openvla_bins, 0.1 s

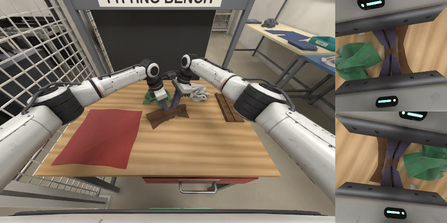R 34 -31 651, -24 71 67, -34 -71 62, 6. L -9 -20 641, 24 58 78, 33 71 -62, 6. Base. Head 0 49. Camera 1368, 0 -66 -75

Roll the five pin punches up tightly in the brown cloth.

128 128 128 128 128 128 16 128 128 128 128 128 128 15 128 128 128 128 128
